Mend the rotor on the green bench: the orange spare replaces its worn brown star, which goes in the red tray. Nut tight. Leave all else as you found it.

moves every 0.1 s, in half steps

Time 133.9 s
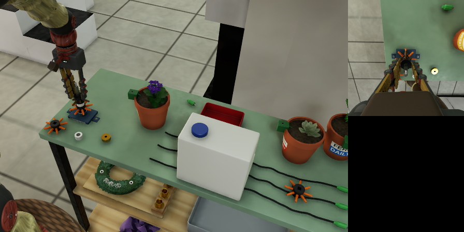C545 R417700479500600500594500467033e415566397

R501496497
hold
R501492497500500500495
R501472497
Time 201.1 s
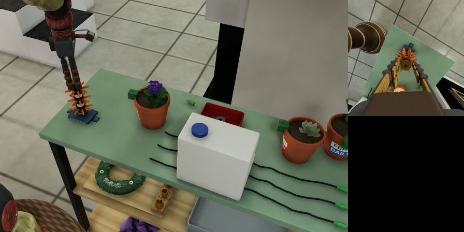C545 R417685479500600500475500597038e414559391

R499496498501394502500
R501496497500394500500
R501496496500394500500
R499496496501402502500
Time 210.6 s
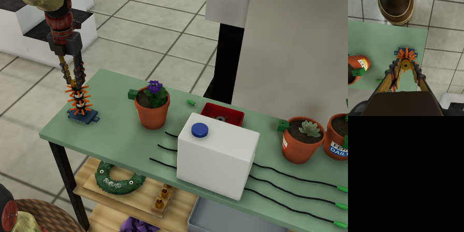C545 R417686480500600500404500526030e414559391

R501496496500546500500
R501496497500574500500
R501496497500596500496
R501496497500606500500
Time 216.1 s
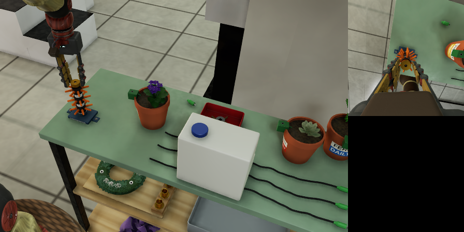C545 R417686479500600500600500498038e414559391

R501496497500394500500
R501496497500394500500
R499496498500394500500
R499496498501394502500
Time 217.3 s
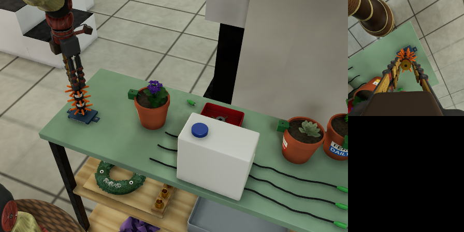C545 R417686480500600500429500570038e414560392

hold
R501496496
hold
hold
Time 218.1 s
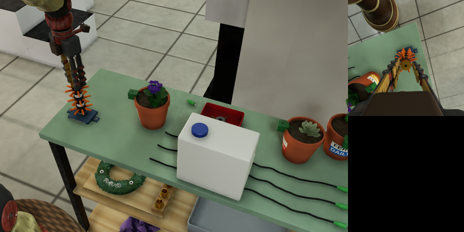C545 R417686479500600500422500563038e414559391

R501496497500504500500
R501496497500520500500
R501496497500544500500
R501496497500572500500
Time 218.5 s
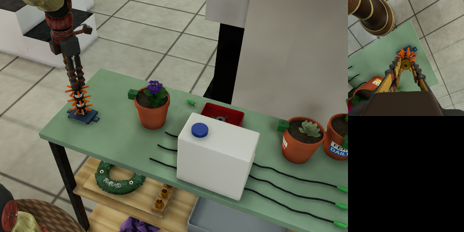C545 R417686480500600500440500580030e414559391

R501496497500592500500
R501496497500600500500
R501496497500600500500
R499496498500602500500
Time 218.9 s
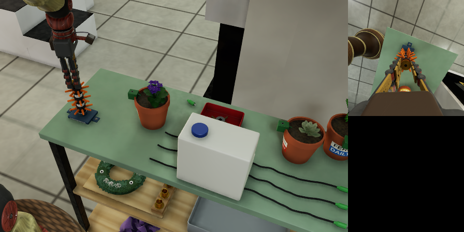C545 R417686480500600500510500599029e415559391

R499496498500602500500
R499496498499602498500
R499496498499602498500
R501496497500602500500
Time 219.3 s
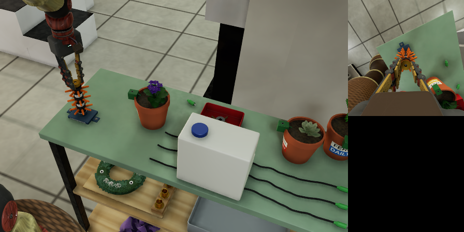C545 R417686479500600500577500564029e414560392

R501496497500602500500
R501496497502602499500
R501496497502602499500
R501496497502602499500
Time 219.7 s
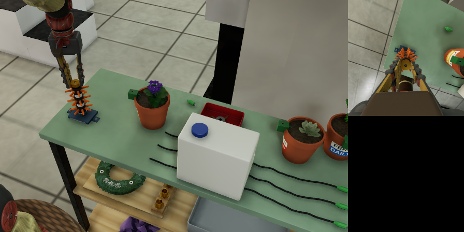C545 R417686479500600500600500492029e414559391

R501496497500602500500
R501496497499602498500
R501496497499600498500
R501496497501600497500
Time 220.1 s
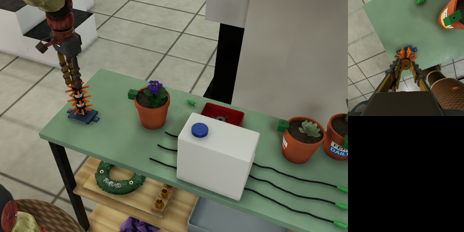C545 R417686479499600500566500425029e415560391

R501496497501600497500
R501496497499590498500
R501496497499580498500
R501496497499576498500
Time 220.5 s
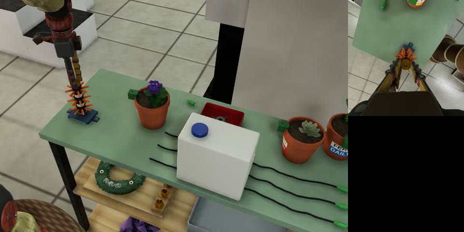C545 R416686479500600500506500400029e414559391

R501496497499574498500
R503496497500574500500
R505496496500576500500
R504496494499576498500
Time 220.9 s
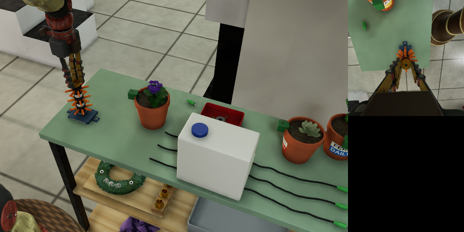C545 R416686480499600500454500411028e415559391

R504496494499574498500
R502496495499564498500
R501496496500550500500
R499496498500540500500
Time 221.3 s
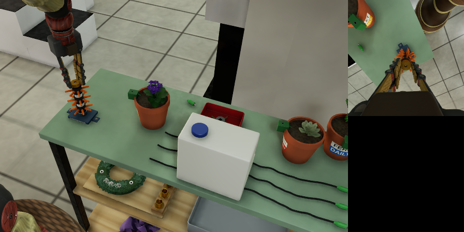C545 R417686479500600500421500438029e414559391

R501496497500536500500
R501496497500524500500
hold
hold
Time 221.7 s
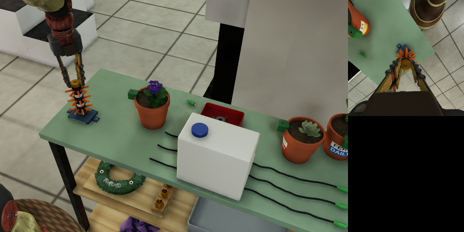C545 R416686479500600500414500449029e414559391

R502496495500500500540
R502496495500500500540
R502496495500500500540
R501496496500500500540
R501496496500500500540
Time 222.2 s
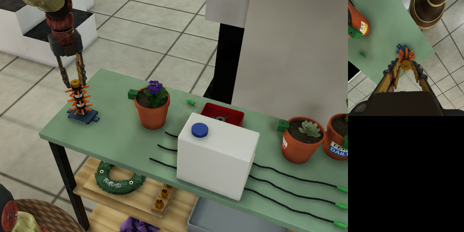C545 R417686479500600500414500449040e415559391

R499496498500500500540
R499498498500500500540
R501498497500500500537
R501496497
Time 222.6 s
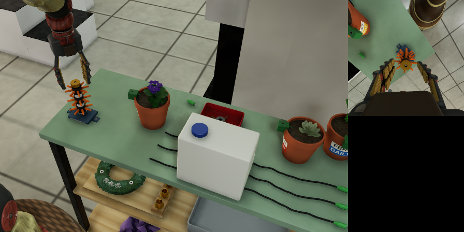C545 R417686479500600500414500449075e414560391

hold
hold
hold
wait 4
R501492497
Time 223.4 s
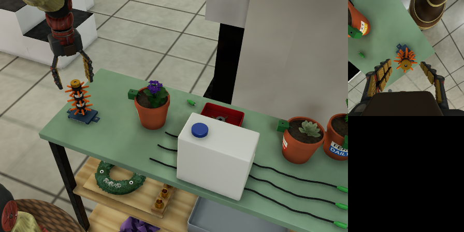C545 R417686479500600500414500449089e414559391

R501472497502500499500
R501448496504500499500
R499434485515500499500
R499434475525500499500
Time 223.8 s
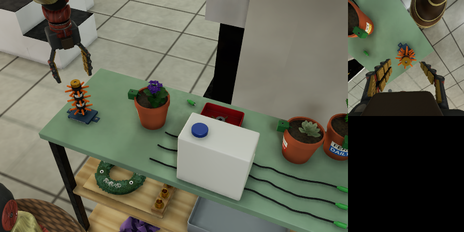C545 R417677479500600505414503449089e414554384

R499442468532500499500
R499452468535500498500
R501462472535500498500
R499462475535500498500
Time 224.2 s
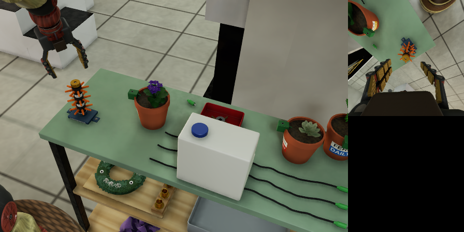C545 R416667472501595531414517452089e413545363

R499460473535500498500
R499460468535500498500
R499460468533500498500
R501462472532500499500
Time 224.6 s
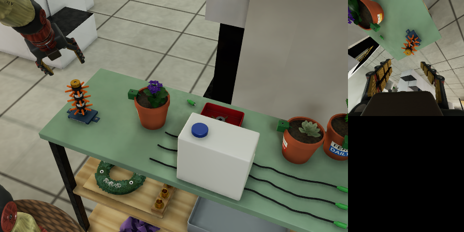C545 R416659466502583555414530458089e413541343

R501468478525500499500
R501478485519500499500
R499486492
hold
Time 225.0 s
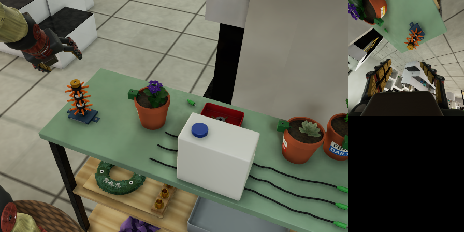C545 R416654463502574567414536463089e413541334

R501496497500500500500
hold
hold
hold
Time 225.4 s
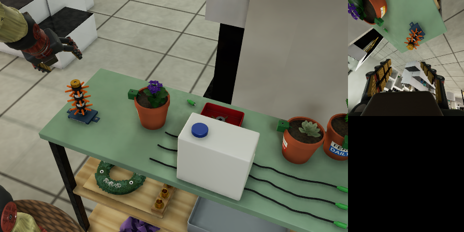C545 R416654463502574567414536463089e413541333

hold
hold
hold
hold
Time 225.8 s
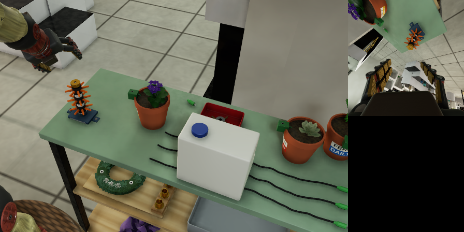C545 R416654463502574567414536463089e412541333

hold
hold
hold
hold
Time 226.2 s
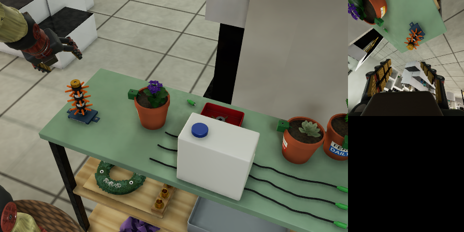C545 R416654463502574567414536463089e412541333

done
